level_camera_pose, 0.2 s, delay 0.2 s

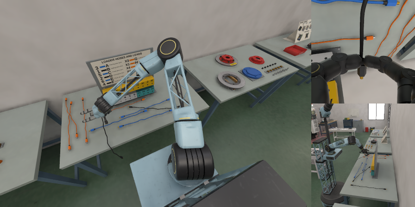R -432 770 513, -49 81 32, -82 -30 -50, 2, tips 0 -14 158, 30 114 166, 0 11 160, -30 114 166. Base. Camera 915, 0 78 62, 100 0 0
R392692378451581532418470450002t500500500i500500500m500500500r500500500 B500500500

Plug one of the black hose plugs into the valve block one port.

R405711393463593506415469458000t500504498i500505495m500494497r500505495
